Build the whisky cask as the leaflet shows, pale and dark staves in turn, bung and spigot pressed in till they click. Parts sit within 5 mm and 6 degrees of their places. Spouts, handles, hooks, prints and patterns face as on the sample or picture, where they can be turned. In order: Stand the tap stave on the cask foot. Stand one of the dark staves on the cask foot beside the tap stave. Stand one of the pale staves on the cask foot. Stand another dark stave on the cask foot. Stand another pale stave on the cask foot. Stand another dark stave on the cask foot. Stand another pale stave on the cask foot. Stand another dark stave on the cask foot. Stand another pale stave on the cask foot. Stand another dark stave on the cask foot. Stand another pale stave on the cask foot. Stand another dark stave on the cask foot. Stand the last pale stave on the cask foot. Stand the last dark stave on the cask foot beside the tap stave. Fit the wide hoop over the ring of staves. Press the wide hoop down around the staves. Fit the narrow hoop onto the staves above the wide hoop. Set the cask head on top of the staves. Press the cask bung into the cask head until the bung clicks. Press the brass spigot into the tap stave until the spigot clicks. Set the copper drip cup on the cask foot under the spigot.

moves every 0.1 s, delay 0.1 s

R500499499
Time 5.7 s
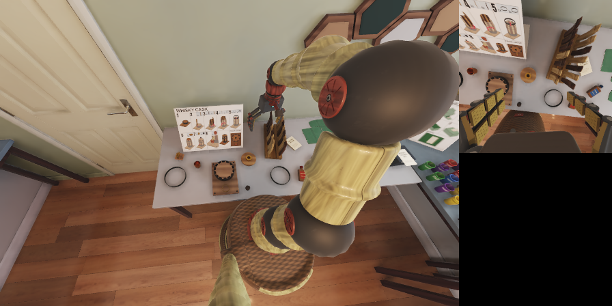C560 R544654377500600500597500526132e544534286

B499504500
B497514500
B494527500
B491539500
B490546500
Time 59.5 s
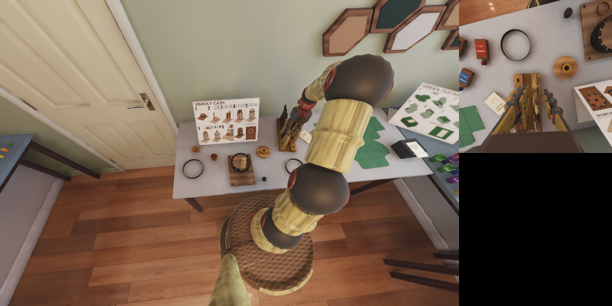C560 R594691395500600499400500509027e566555319

hold
hold
R500498499
hold
hold
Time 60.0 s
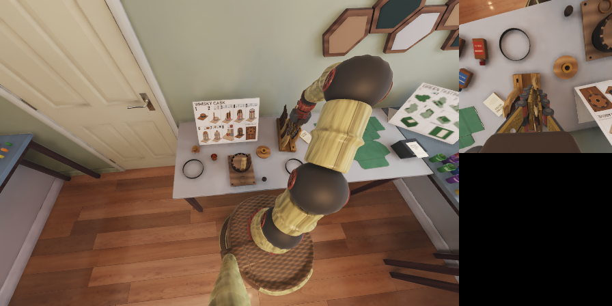C560 R594692394500600500400500509006e567555319

hold
R499488499
R499477498500499500500
R498463498500496500500
R496457496500491500500
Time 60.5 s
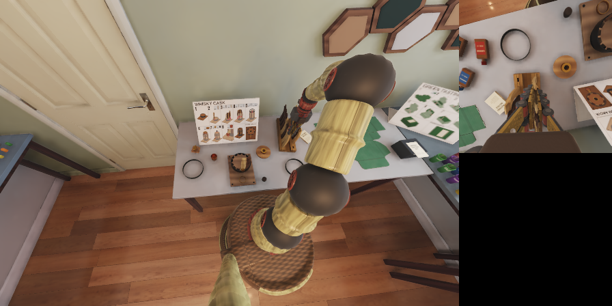C560 R594688394500600500400500509005e566553317

R492465493500478500500
R488481489500465500500
R485493488500456500500
R484497488500453500500
R483499487500452500500
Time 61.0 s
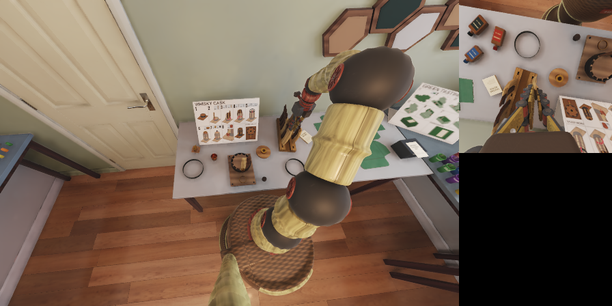C560 R590675391500600500407500463005e561546309

R483499486500452500500
R483498485500452500500
R483498485499452500500
R483498487499452500500
R483499487500451501500
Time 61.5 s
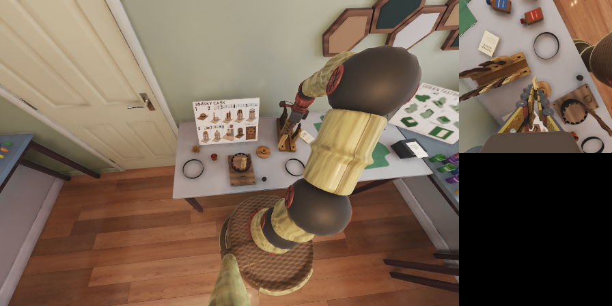C560 R582675385500600500467500405005e557544304

R484499487500451501500
R484499486500452500500
R483498486500452500500
R483499486500452500500
R483499486500452500500
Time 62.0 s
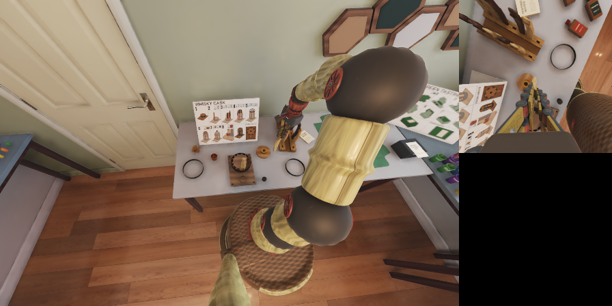C560 R573675378500600500552500414005e554541298

R484499487500452500500
R484498487500451500500
R484498487500451500500
R483499486499452500500e495495495
R484499486499452500500e495495496
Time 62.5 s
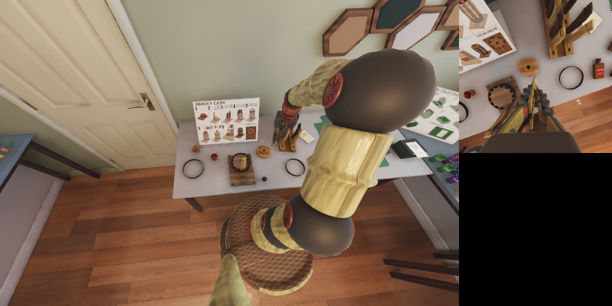C560 R565676372500600501599500485005e550539293

R484499486500452501500
R484499486500452501500
R484498486500452500500
R484499487500451500500
R484499487500451500500
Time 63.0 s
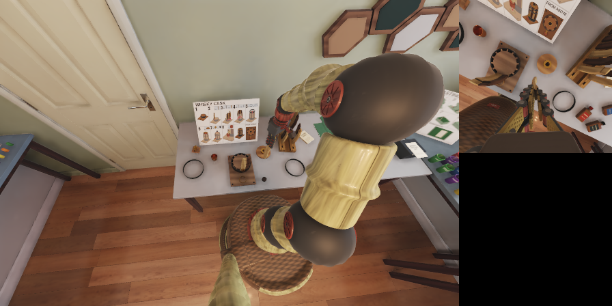C560 R557677365500600500576500565005e547538288

R484499487500452501500
R484498487500452501500
R484499487500452500500
R484499487500452500500
R484499486500452500500
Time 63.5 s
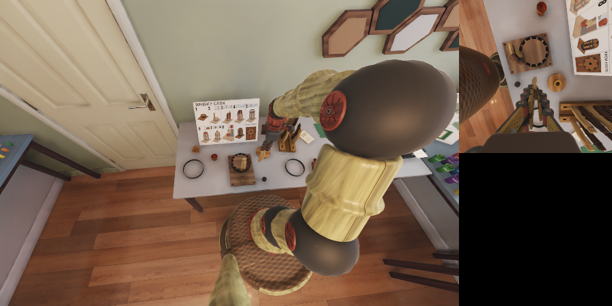C560 R548677359500600500499500600005e545537282

R485499487500453501500
R486499487500455501500
R489499490500463500500
R491499492500472500500
R495498495500482501500
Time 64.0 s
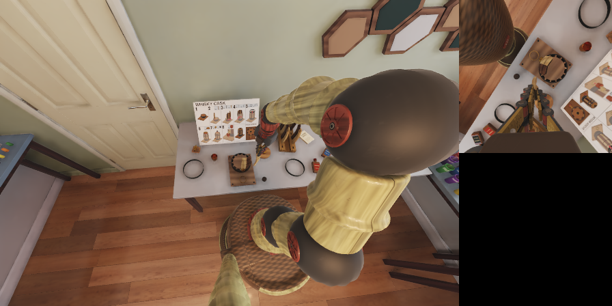C560 R541677353500600500428500569005e544536278

R498498497500490501500
hold
hold
hold
hold
hold
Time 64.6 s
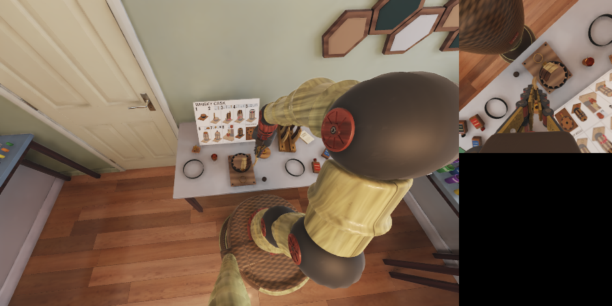C560 R539677352499600500417499555005e543536276

R501499499
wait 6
R494500502500500499500
R487502504
R483503506499499499500
R485504505
R491505502
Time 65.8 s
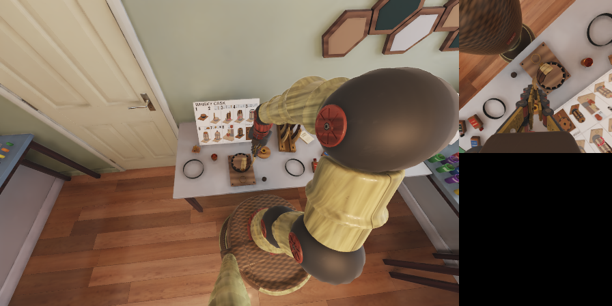C560 R535678354501600500416501555005e542536280

R498505500
R502505498
R502504498
R501502499
hold
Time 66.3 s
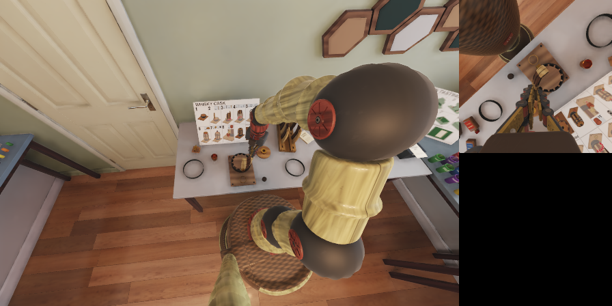C560 R532681354500600499416501554005e541537283

hold
R500507499
R500513498
R500519496499500500500
R501525494
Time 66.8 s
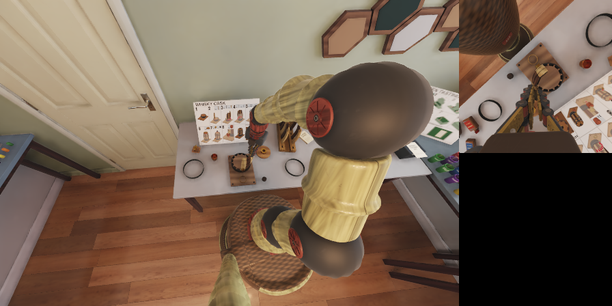C560 R532682355501600500416501554005e541538284

R500527493
R500528492
hold
hold
R501522495
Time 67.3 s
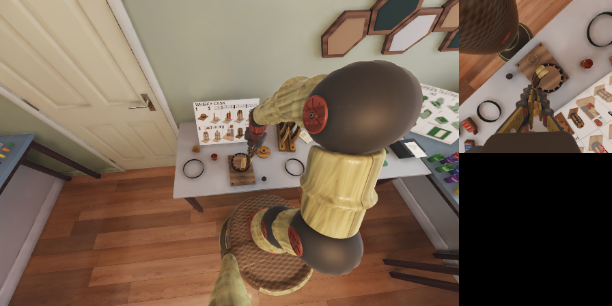C560 R531684356501600500416501554005e541538287

hold
hold
R501524495
R501525495
R501524495
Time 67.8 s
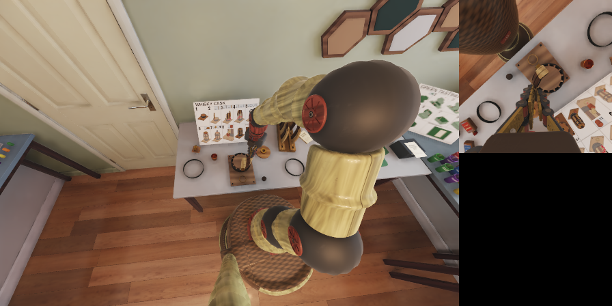C560 R531685356501600500416500554005e540539288

hold
R500519496
hold
hold
hold
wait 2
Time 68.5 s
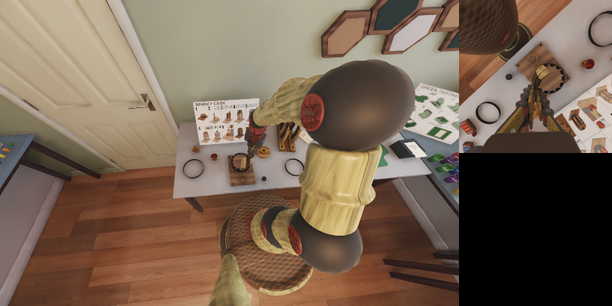C560 R531686356500600500416501554005e540539289

hold
R501522495498499500500
R501526495
R501526495
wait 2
R501515497499500499528
R501507498
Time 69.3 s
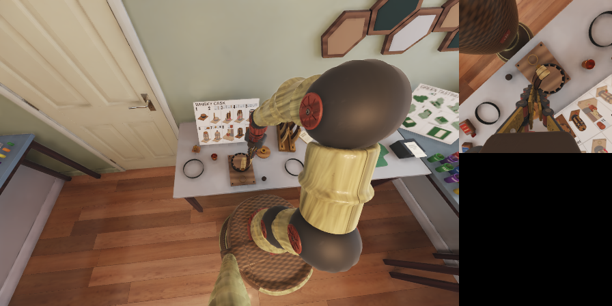C560 R532687356500600500416500554005e540539290

R501503499
R501500499500501500500
R501499499
R502499499
hold
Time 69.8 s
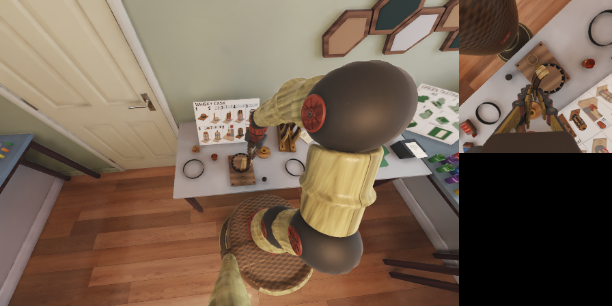C560 R532686354501600499416501555019e541539286

hold
hold
hold
R501490499
R501481500
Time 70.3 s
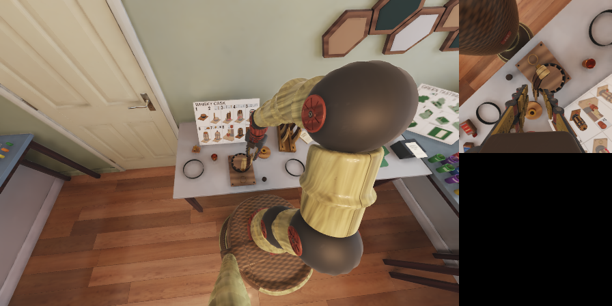C560 R532686354501600499416501555034e541539286

R503476502501505500500
R506478503500512500500
R510486508500523501500
R513495512500532501500
R516500514500540500500
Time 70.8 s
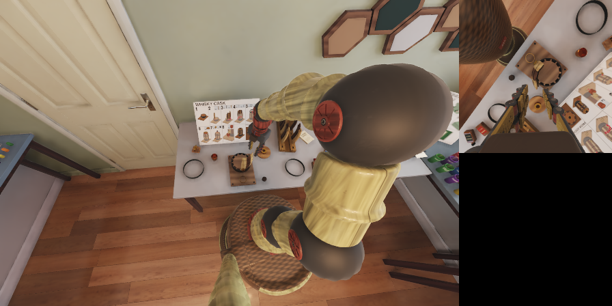C560 R535677357500600500432500573034e542536281

R518500516500545499500
R519499516500547499500
R519499516501547500500
R519498516501547500500
R519498516501547499500
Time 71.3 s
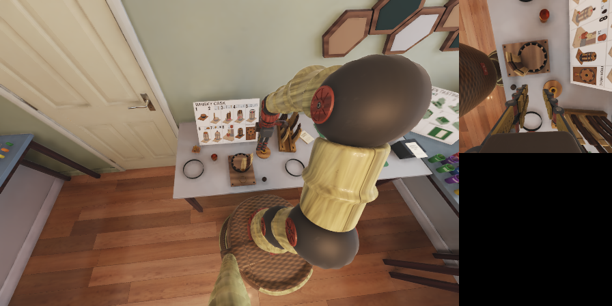C560 R544677365500600500506500600034e544538287

R519499516500548499500
R519499517500548500500
R519499516500547500500
R519499516501547499500
R518499516501547499500
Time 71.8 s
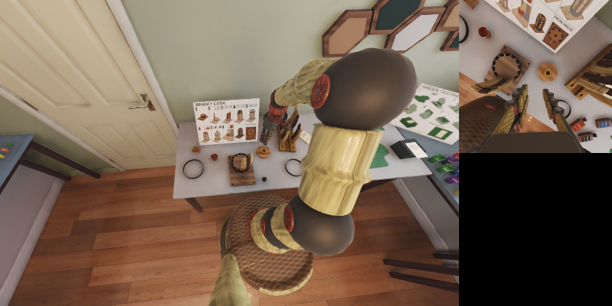C560 R553677374500600499579501561034e547540295

R518499515501547499500
R518499516500547500500
R518499516500547500500
R519499516501548499500
R519498516501548499500
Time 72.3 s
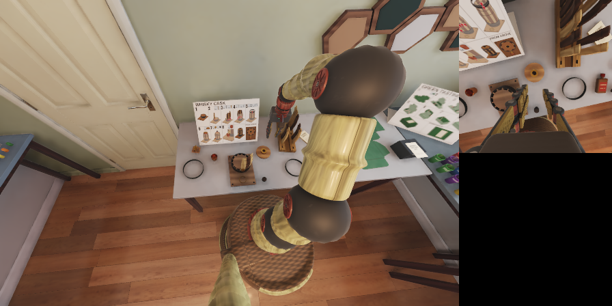C560 R563678383500600499598500481034e550543302

R518498516501547499500
R518498516500547500500
R518499516500547500500
R518499516501547499500
R517499515501547499500
